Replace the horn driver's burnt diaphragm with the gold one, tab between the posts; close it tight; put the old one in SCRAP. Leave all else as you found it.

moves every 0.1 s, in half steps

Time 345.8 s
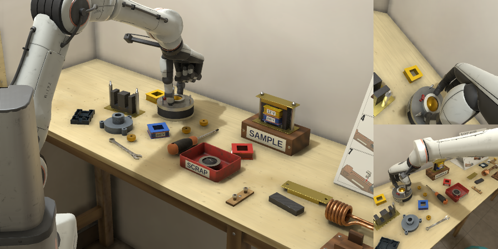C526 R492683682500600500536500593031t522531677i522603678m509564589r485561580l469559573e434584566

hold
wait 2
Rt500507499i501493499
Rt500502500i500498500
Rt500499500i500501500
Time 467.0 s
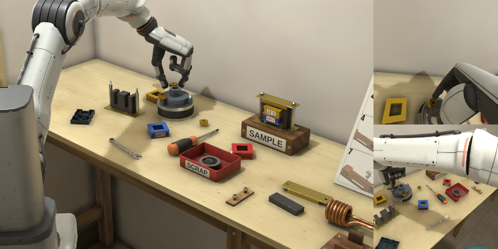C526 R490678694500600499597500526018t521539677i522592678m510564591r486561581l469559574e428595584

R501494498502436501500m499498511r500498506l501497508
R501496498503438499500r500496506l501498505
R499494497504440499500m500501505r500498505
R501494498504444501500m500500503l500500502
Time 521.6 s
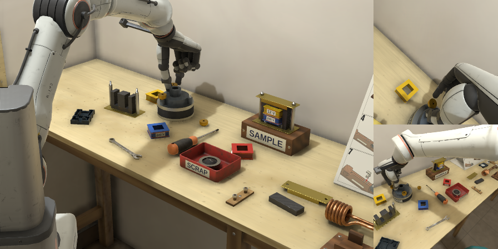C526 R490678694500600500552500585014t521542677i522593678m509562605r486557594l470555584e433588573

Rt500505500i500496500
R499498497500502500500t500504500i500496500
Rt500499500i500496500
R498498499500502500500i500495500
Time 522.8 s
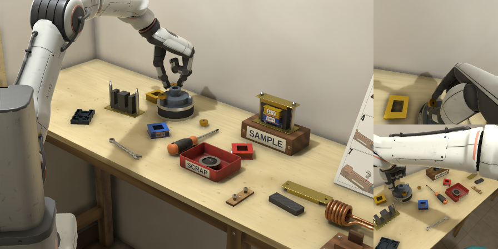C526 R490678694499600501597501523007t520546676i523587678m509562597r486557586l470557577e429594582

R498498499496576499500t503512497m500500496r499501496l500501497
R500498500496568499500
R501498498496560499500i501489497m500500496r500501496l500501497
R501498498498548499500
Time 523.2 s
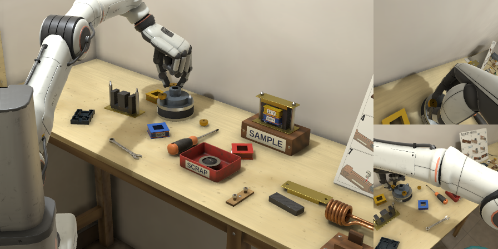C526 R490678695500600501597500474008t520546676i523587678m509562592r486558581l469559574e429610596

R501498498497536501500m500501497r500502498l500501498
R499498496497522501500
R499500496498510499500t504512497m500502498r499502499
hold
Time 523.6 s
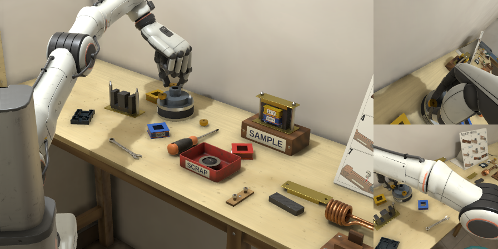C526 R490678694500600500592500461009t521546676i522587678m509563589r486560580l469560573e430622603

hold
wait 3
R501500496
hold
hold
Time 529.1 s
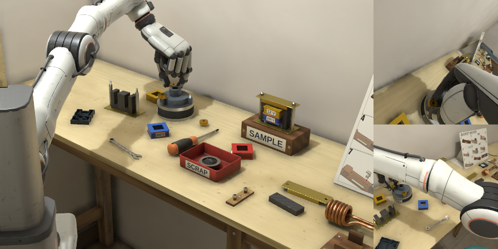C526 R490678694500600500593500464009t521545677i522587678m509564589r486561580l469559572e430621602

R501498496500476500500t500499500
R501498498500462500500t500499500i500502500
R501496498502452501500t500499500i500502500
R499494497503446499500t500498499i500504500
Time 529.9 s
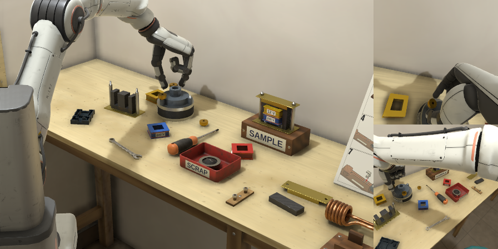C526 R490678694500600499592501539019t521538676i521594678m509562598r486558587l469556579e429594582

R501496498504436501500t501501500m499502506r500500503l500501504
R501496498504438499500m500500503r500500503l500500502
R499496497504442499500t500501500m500500503r500500503l500500502
R501496498502450501500m500500503r500500503
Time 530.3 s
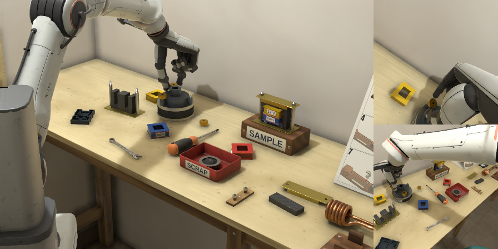C526 R490678694500600499565500576018t521539676i521594678m509562602r486557591l469557582e431589574

R503498499502460501500m500500503r500500503l501499502
R501500498504474501500m500500503
R499498497504488501500
hold
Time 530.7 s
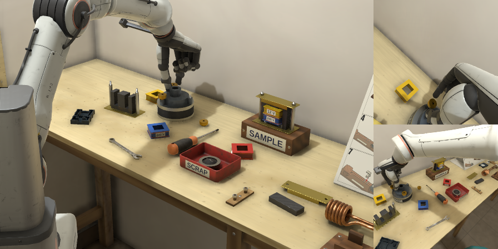C526 R490678694500600500552500585018t521539676i521594678m509562605r486557593l470556584e433588573

R501498498l500500501
hold
R499498497t500504500i500497500
Ri500496500m499500501
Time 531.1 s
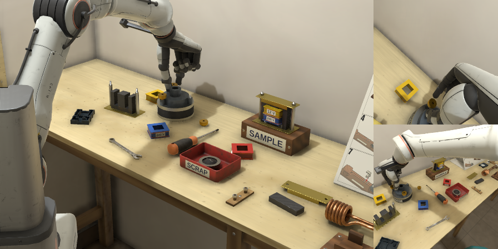C526 R490678694500600500552500585015t521541676i522593678m509562605r486557593l470556585e433588573

Rt500504500i501496500
R498498499500502500500t500504500i501496500
Ri501496500
R499498497t500499500i500496500
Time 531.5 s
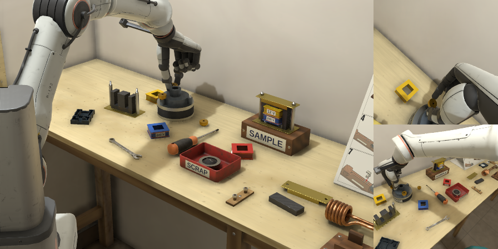C526 R490678694500600500553500585010t521544677i523589678m508562606r486557593l470556585e433588573

R499498497500508500500t501500500i499500500
R499498497500522500500t501505499i500496499m500500499r500500499l501500499
R499498497497536501500t501510498i501492498m501500495r500500496l501500496
R499498497497548501500t501513497i501488497
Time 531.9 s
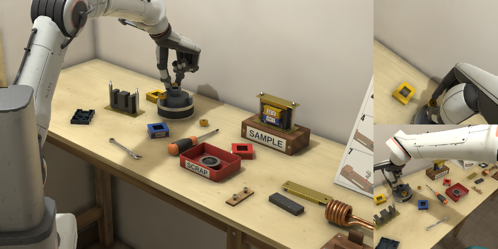C526 R490678694499600500569501572008t521545676i523588678m509562603r486557591l470556582e432588574

R499498497500556500500t501511497i501488496m500500495r500500496l501501496
R499498497499564497500t502512497i501488496m500500495r500500496l501501496
R499498497498574499500r500500496
R501498498498580499500m500500496r499501496l500501497
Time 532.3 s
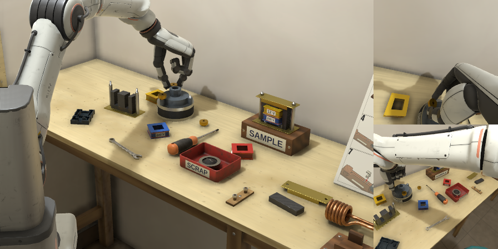C526 R490678694499600501596501529008t521546676i522587678m509562597r486557586l470557578e429593580

R501498498496578499500m500500496r499501496l500501497
R501500498496572499500
R501500498496562499500m500500496r500501496l500501497
R501498496496552501500m500500496l500501497
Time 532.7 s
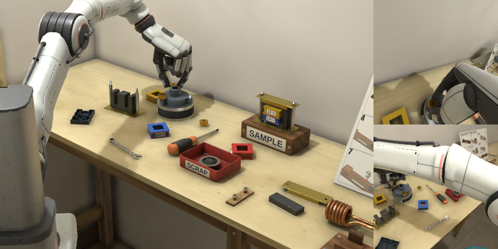C526 R490678694500600501598500478008t520545677i522586677m509562593r486558582l469559574e429607594

R501500498497542501500
R499500496497530501500m500501497r499502498
hold
R499500496498504499500
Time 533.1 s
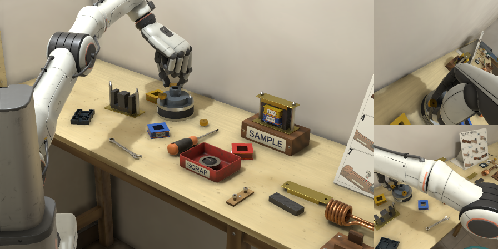C526 R490678694500600500592501461009t520545677i522586677m509563589r485560580l469559573e431622602

hold
hold
R501498498500492500500t502509498i501493498
R501498498500482500500t500503499i500498499
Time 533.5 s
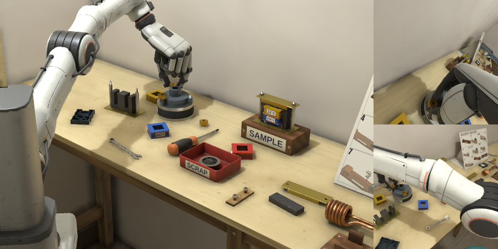C526 R490678694500600500594500465009t521545677i522587677m509563589r485560580l469559573e430621602

R501496496500468500500t500499500i500501500
R501496498500458500500t500499500i500501500
R499496497502450501500t500499500i500502500
R497496497503444499500t499499500i500503500
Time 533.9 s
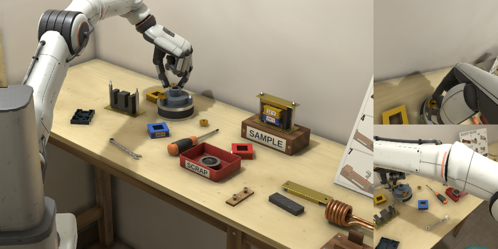C526 R491678694499600499600501497013t521542677i522589677m509563589r485560580l469559573e429606593

R497494497503440499500t499497500i500504500
R499494497504438499500t500496500i500502500m500500501r500500501l500500501
R499496497504436501500i499502501m500500503r501497504l501498505
R499496497504436501500m500496507r500498509l500498504
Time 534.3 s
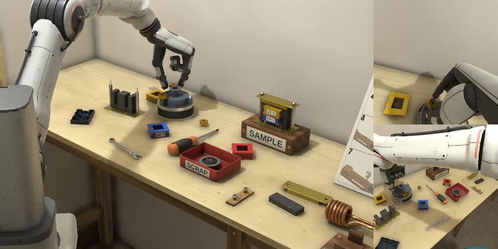C526 R490678694499600499590501543018t521539677i522593678m509563591r486558583l469558575e429593581

R501496498503436499500i499502500m500499510r500499506l501497508
R499496497503440499500m500500506r500500504
R499496497504444501500m500500504r500500503l501499506
R501496498504452501500m499500503r500500503
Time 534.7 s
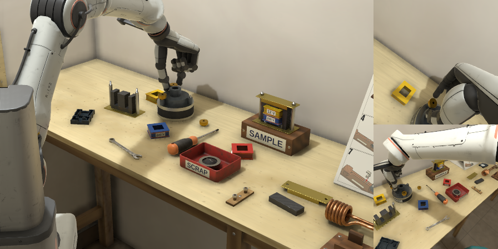C526 R490678694500600499563501578018t521538677i521594678m509561599r486557589l469555583e431589574

R503498499504464501500r500500503
R501498498504480501500m500500503r500500503l501500501
R501498498i500499500m500500503r500500503
R499498497502498501500m500500503
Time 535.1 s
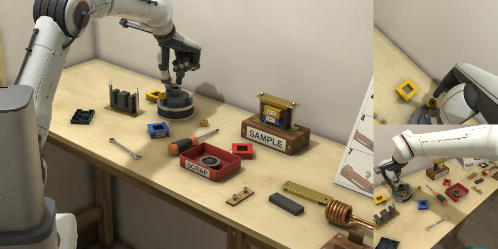C526 R490678694500600500552500585018t521538677i521595678m509560602r486557593l470555584e433588573

Rm500501503r500500501
hold
Rm500501502
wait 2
R498496499
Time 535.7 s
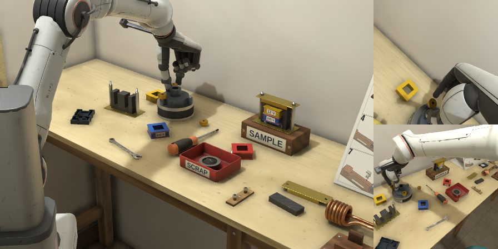C526 R490678694500600500552500585018t521538677i521594678m509561605r486557593l470555584e433588573

hold
hold
Rt500502500
R499498497500502500500t500506500i500495500
hold
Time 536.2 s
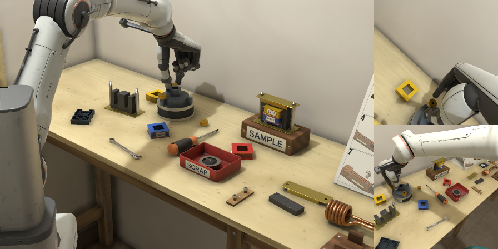C526 R490678694500600500553500585014t521542677i521592678m509561605r486557593l470555584e433588573

R498498499t500505500i500495500
R498498499500502500500t500505500i500495500
R499498497500504500500t500500499i500495500
R499498497500516500500t500501500i500499500
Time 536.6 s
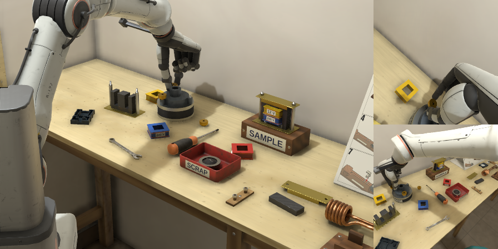C526 R490678694500600500555500583010t521544677i522588679m509561605r486557593l470555584e433588573

R499500497500532500500t501506498i501495498m500500499r500500499l500500499
R499500497499546502500t502511497i502491497m500500496r500500496l500500497
R499498497498554499500t502514496i502487496m500499495l501500496
R499498497498562499500m500500495r500500496l501501496
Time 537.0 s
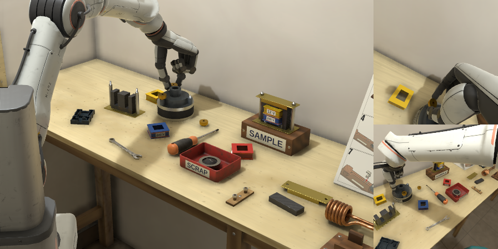C526 R490678694499600500581501558007t521546676i522588678m509561601r486557590l470555581e430589575

R498498499498572499500m500500495r500500496l501501496
R501498498498580499500t502512497m500500495r500500496
R501498498496578499500m500500496r500501496l500501497
R499498497496574499500m500500496r500501496l500501497
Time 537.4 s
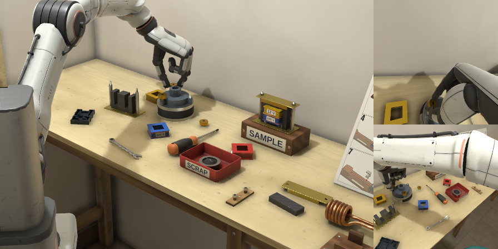C526 R490678694499600501600501505008t520545676i522587678m509562596r486558585l470557577e428598586

R499500497496566499500i501489497m500500496r500501496l500501497
R501500498498556499500t503513497m500500496r499501496l500501497
R501500498497544501500m500501496l500501497
R499500496497534501500
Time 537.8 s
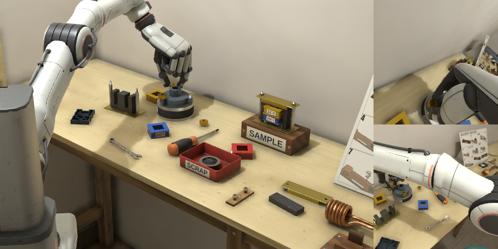C526 R490678695500600501594500466008t520545677i522587678m510562590r486559581l469558573e430615599

R499500496497518501500m500502498r500502499l500501499
R499500496497506501500
hold
hold
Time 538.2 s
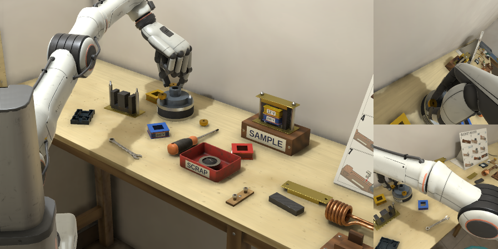C526 R490678695500600500592501461009t521545677i522587678m510564589r486560580l469559572e431623603

R499498497500492500500t502511497i501491497r499501499
R499498497500482500500t501505499i501496499r500500499
R499498497500470500500t500499500i500501500r500499500
R501496498501458498500i500501500
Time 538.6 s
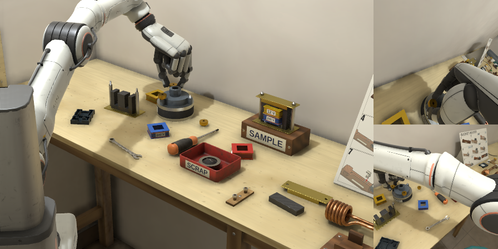C526 R490678695499600499597500477011t521544677i522588678m510564589r486560580l469559572e430614599

R499496497503450499500t499498500i499502500
R497496497503444499500t499498500i499502500r500501500
R499494497502440501500t500495500i500504500m500500501r500500501l500500501
R499494497504436501500i500504500m500500503r500497504l500499502
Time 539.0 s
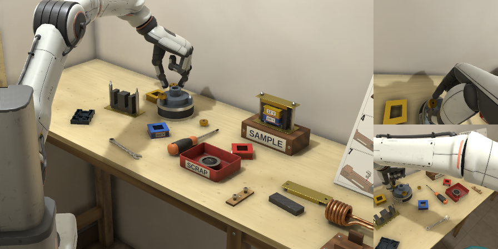C526 R490678694499600498598501520016t521540677i522591678m510564590r486560581l468559573e428599587

R499494497504436499500m499498510r500498508l501497507
R499494497504436499500m499499506l501498504
R499496497504436499500m499499510r500500504l501498507
R499496497504440501500t500501500m500500508r500500503l501499506
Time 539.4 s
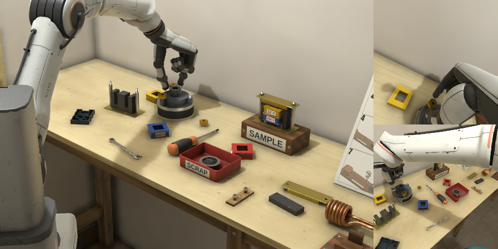C526 R490678694500600499577501564019t521538677i522594678m509562600r486558588l469556580e430590577

R499496497502444501500r500500503
R503496499504454499500r500500503
R503498499504466501500m500500502r500500503l500500501
R501498498504480501500r500500503
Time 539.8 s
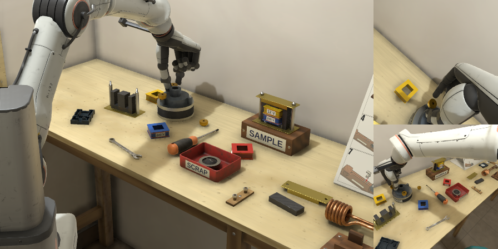C526 R490678695500600499554501584018t521539677i522594678m509562605r486557592l470556584e433588573

R501498498502492501500
R499498497
hold
Rt500502500
Rt500506500i500495500
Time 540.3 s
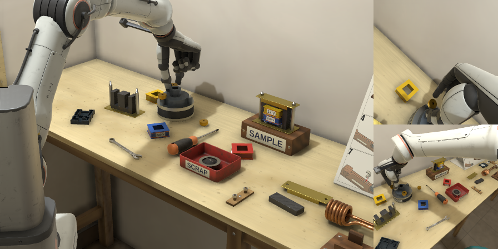C526 R490678695500600500552500585016t521540677i522594678m509562605r486558594l469556584e433588573

R499498497
Rt500506500i500495500
R499498497500502500500t500501500i500495500
Ri500495500
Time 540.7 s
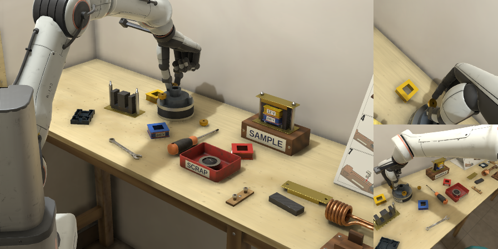C526 R490678694500600500553500585010t521544677i522589679m509562605r486558594l469556584e433588573

R498498499500502500500t500503499i500498499
R499498497500514500500t501508498i501495498m500500498r500500499l501500499
R499498497500528500500t501513497i501491497m500499495r500500496l501501496
R499498497500540500500t502514496i502488496
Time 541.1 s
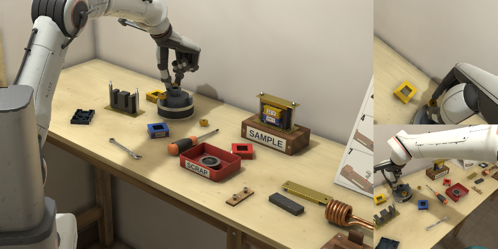C526 R490678694499600500565501576007t521546677i522588678m509561602r486558591l470556582e432588573

R498498499500552500500m500500495r500500496l501501496
R498498499500560500500m500500495r500500496l501501497
R498498499498570499500r500500496l501501497
R501498498498578499500m500500496r499501496l500501497
